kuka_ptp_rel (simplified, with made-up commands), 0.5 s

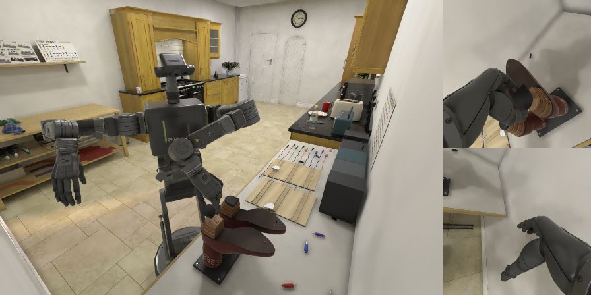R joints 99 108 -81 136 -97 71 -150, 300 -401 324, 0 0 -100, 100 1 0, 96, tips 15 -12 123, 21 106 124, 4 106 125, -13 107 122, -28 104 102. L joints 108 4 -108 83 76 -95 102, 512 17 294, -8 16 -98, -87 -50 -1, 30, tips 15 -16 124, 15 -75 125, 6 -45 62, -10 -42 56, -22 -42 51. Torso joints 395. Base. Camera 1022 -129 778, -84 31 -44, 35 94 0

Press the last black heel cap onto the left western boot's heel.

R: PTP_REL {A1 -0.03, A2 -0.02, A3 -0.08, A4 -0.15, A5 0.00, A6 -0.09, A7 -0.12}
L: PTP_REL {A1 -1.21, A2 0.24, A3 -0.74, A4 -0.33, A5 -1.02, A6 0.84, A7 0.25}
L: GRIP(14.8)
SET_base({forward 0.2, left -0.2, turn_left 0.00})
